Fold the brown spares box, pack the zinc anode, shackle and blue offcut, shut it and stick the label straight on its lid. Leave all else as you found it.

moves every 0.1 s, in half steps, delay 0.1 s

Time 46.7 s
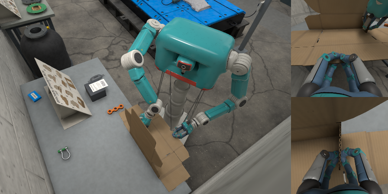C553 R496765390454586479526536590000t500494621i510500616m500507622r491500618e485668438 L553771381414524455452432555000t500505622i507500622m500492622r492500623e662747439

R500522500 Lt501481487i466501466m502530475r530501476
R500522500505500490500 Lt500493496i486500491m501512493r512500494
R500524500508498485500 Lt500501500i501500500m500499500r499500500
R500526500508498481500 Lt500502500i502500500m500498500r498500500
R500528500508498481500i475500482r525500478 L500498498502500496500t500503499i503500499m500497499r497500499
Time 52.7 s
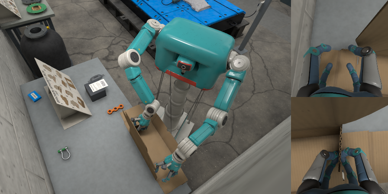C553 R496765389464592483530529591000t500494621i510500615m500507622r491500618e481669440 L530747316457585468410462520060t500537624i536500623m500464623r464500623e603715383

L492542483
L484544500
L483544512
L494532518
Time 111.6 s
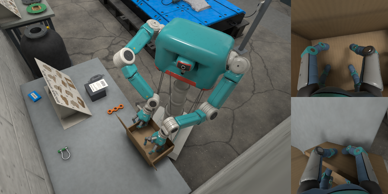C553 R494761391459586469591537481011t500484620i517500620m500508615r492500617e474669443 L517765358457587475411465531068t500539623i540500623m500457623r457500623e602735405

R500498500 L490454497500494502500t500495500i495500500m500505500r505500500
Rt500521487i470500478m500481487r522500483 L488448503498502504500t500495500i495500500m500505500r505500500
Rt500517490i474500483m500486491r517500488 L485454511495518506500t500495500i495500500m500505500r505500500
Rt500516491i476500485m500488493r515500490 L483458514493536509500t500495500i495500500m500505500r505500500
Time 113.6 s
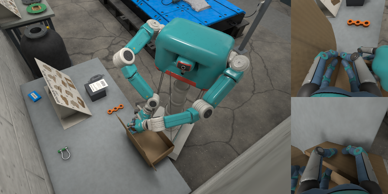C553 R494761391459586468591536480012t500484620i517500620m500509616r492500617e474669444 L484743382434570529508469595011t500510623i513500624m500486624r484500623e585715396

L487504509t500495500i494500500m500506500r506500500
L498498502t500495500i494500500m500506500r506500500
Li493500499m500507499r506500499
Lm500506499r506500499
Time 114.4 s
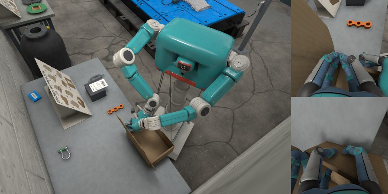C553 R494761391459586468591536480012t500484620i517500620m500509616r492500617e474669444 L481747385434569529509469595000t500505625i508500625m500493625r491500625e582714399

L504524500m500507496r506500497
L504532500i490500495m500508496r505500497
L504534498m500508496
L502532498t500494496i491500495m500508496r502500498
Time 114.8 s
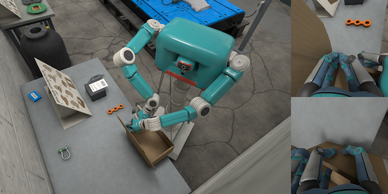C553 R494761391459585468591537480012t500484620i517500620m500509616r492500617e474669444 L481749385434569530510469595000t500506625i508500625m500493625r496500622e582715399

Lt500494496
Lr501500498
Lt500494496i491500495
Lt500495497m500507496
Lr500500499
Rt500519488i473500481m500483488r519500485 L502536496t500495497
Rt500513493i480500488m500490495r512500492 L504544496r499500499
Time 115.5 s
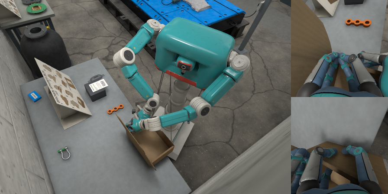C553 R494761391459585468591537480012t500484620i517500620m500509616r492500617e474669444 L481749385434569530510469595001t500507624i507500625m500493624r496500621e582715399

Rt500509496i485500492m500495498r507500496 L504548496t500496497m500506496
Rt500507497i489500495m500498500r504500498
Rt500505498i492500497m500501500r502500499 Lm500505497r498500500
Rt500503498i495500498m500502500r500500499 Lr498500500
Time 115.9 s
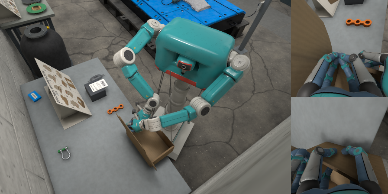C553 R494761392459585468591537480014t500483621i516500620m500510618r490500619e474670444 L481749385433568529510469595000t500507623i507500625m500493623r496500621e582715400

R500498498t500502499i497500499r499500500 Lt500497498m500504498
Ri498500499m500502501 Lr498500500
Rt500501500i499500500m500502501 Li492500496
Ri500501500m499502501 Lt500497498m500503498r497500500
Rt500501500i501501500m499501501r499500500
Rt500507496i491501495m500495497r508501495 L504532498
Rt500514492i481500488m500485491r517500488 L504512500t500498499m500502499r496500501
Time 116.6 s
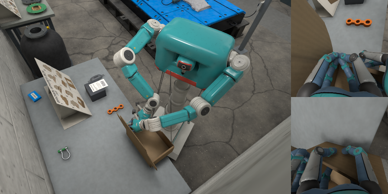C553 R494761392459585468591537480018t500482621i517500621m500514619r488500619e474669444 L481749385433569529510470595001t500507623i507500624m500493622r496500619e582715400

Rt500516491i479500487m500483489r519500487 L504490500
Rt500514492m500486491 L504472502500500500500
L510460501t500502500i497500498m500499500r495500501
Rt500507496i488501494m500494497r511501493 L521466494t500516502i512500500m500484502r483500502
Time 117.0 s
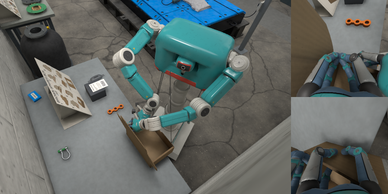C553 R494761391459586468591536480013t500485620i515500620m500511617r489500618e474669444 L482746385435570529510469595002t500507623i507500624m500492623r491500621e583715398

Rm499494497 L542472482t500527501i527500500m500470502r471500502
Rm499494497 L563470468t500530500i530500499m500469501r471500501e551522471
Rm499494497 L578468463t500519499i522500499m500479499r481500500
L584468462t500506499i508500499m500494499r495500500
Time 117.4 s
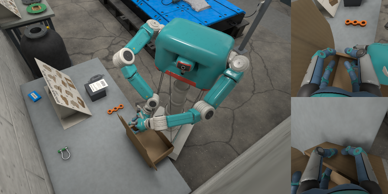C553 R494762391459586468591536480013t500485620i515500620m500511618r489500618e474669444 L490740381434570529510470595048t500531624i526500624m500470625r469500623e590719395

Rm499494497 L576470465502492498500t500501499i504500499m500498499r499500500
Rm499494497 L561474474505478494500t500506500i509500500m500493500r493500501
Rm498494497 L550478479507464491500m500493499r493500500
Rm498494497 L546482484511452489500t500505500i507500500
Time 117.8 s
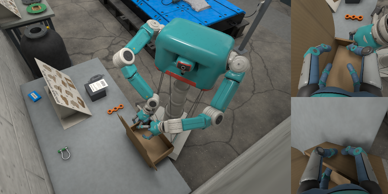C553 R494761391459586469591536480013t500485620i515500620m500511618r489500618e474669444 L506734373433570525501468595065t500539623i537500623m500461624r461500623e602723390

Rm498494497r512501493 L544484484511444487500m500498500r498500500
Rm498494497 L542482484512442485500i501500500
Rt499508496m498494497 L542482484511442487500t500499500m500501500r501500500
Rt499508496m498494497 L542482484511442487500r501500500
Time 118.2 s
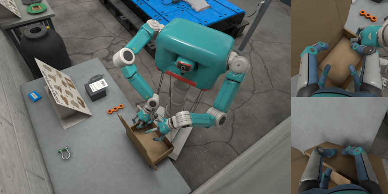C553 R494761391459586468591536480013t500485620i515500620m500511618r489500618e474669444 L516731368434575504461462584075t500544623i543500623m500456624r456500623e608728392

Rt499508496m497495497r512501492 L542482484511442487500
Rt499508496i489501494m497495497 L540482484511444487500r501500500
Rt499508496i489501494m497495498 L540482484511444487500
Rt499508496i489501494m497495498 L540482484511444487500
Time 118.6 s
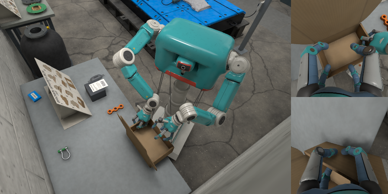C553 R494762391459586468591536480013t500485620i515500620m500512618r489500618e474669444 L527727363447583482423462551074t500543623i544500623m500457623r456500623e607729394

R491496511t499508496i489501494m497495498 L529486489509458489500
R475496526500502500500t499508496i489501494m497495497r513501492 L512492497
R464498535500504500500t499508496i489501494m496495497
R462498538t499508496m496495497
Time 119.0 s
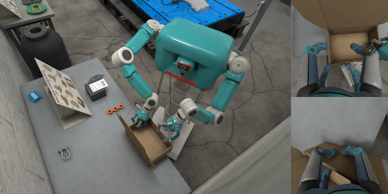C553 R492761394459586469591536480013t500485620i515500620m500512618r489500618e471669445 L532725361457587475411464529074t500543623i544500623m500457623r457500623e605728394

R462496538500502500500t499508496m496495497e472484521
R462498537500504500500t499508496i489501495m496495498r513501491
R462496537t499508496m496495498
R462498537500502500500t499509495i488501494m496493497r515501490
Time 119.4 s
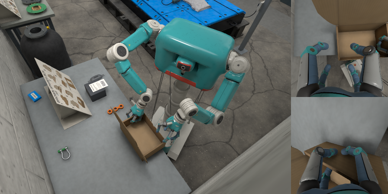C553 R483761402458586470590536478014t500485620i515500620m500512618r489500618e464666450 L532725361457587475411464529074t500543623i544500623m500457623r457500623e605728394

R462498537500504500500t499508496i490501495m496495498r514501491
R464496537t499508496i490501495m496495498
R462496537500502500500t499508496i490501495m496495497
R462498537500502500500t499507496m497495497
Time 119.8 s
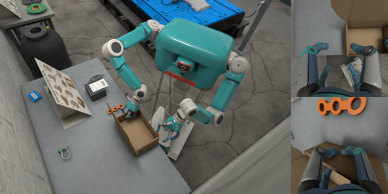C553 R475761410458586470590536476013t500485620i515500620m500512618r489500618e457664456 L532725361457587475411464529074t500543623i544500623m500457623r457500623e605728394

R471498531t500504498i495500498m498498499r507500496
R482496520500502500500t500499500i500500501m500500501r499500500
R491496511t500498500i502500500m500502500r498500500
R499494506500502500500t500497500i503500500m500503500r497500500
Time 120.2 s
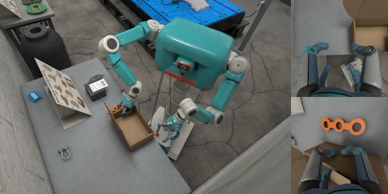C553 R468761416457586471590536475015t500484620i516500620m500512619r489500618e452663462 L532725361457587475411464529074t500543623i544500623m500457623r457500623e605728394

R502494504t500497500i504500499m500504500r497500500
R502492504500502502500t500494501i506500501m500508502r492500502
R504488504t500489502i511500502m500513503r485500503
R506482505500502500500t500482502i518500502m500521503r478500503
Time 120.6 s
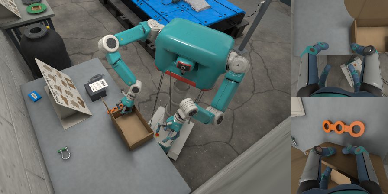C553 R467761417457585472589537474023t500480621i520500620m500516619r485500619e452663462 L532725361457587475411464529074t500543623i544500623m500457623r457500623e605728394

R509456507i516500502m500518503r481500503e504466502
R515424512498500502500t500493501i509500501m500510502r490500502
R519406516t500496501i506500501m500507501r493500501
R522400522500500502500t500489500i512500500m500513500r488500500
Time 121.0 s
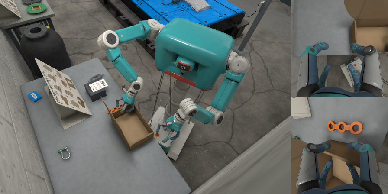C553 R470751418456585471589537473059t500463623i536500623m500535623r464500623e452655464 L532725361457587475411464529074t500543623i544500623m500457623r457500623e605728394

R522412524t500484500i516500500m500517500r484500500
R521432528r486500500
R516458522
hold
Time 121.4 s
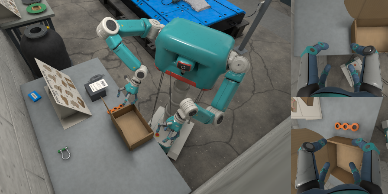C553 R475732424455585471589537473089t500448623i550500623m500551623r449500623e452641470 L532725361457587475411464529074t500543623i544500623m500457623r457500623e605728394

R502496502i502500500
hold
hold
hold
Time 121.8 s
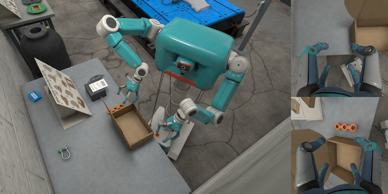C553 R475731424455585471589537473092t500447623i553500623m500553623r447500623e452640470 L532725361457587475411464529074t500543623i544500623m500457623r457500623e605728394

hold
R502496504
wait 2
R502496502
hold
R500496504498502500500
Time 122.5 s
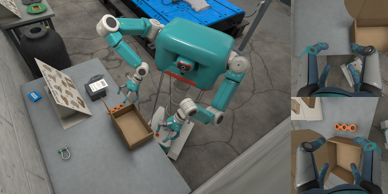C553 R475731425455585471589537473092t500447623i553500623m500553623r447500623e452640470 L532725361457587475411464529074t500543623i544500623m500457623r457500623e605728394

R485492515495510493500
R463486531491520485500e468490563
R443484547490532477500
R432482558489540471500
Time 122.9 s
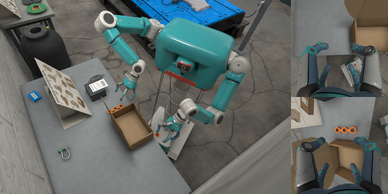C553 R470729429459587472588529462092t500447623i553500623m500553623r447500623e448639477 L532726361457587475411464529074t500543623i544500623m500457623r457500623e605728394

R427486565489542469500
R429492569491542469500
R429496569495542471500
R431502568499542474500
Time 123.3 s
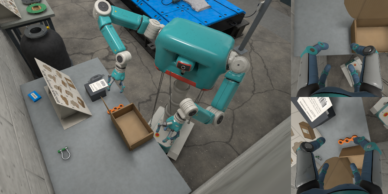C553 R454728444472593476575505434092t500447623i553500623m500553623r447500623e439640507 L532725361457587475411464529074t500543623i544500623m500457623r457500623e605728394

R433508570500540476500
R433512572500540478500
R435516572502540478500
R439520572504540480500
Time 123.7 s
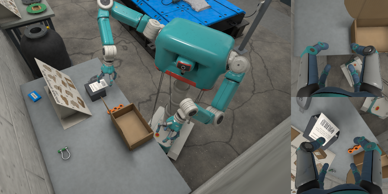C553 R437731462485598484547492412092t500447623i553500623m500553623r447500623e441646535 L532725361457587475411464529074t500543623i544500623m500457623r457500623e605728394

R439524572506540482500
R440528575508538485500
R444532575509538487500
R444534575509538489500
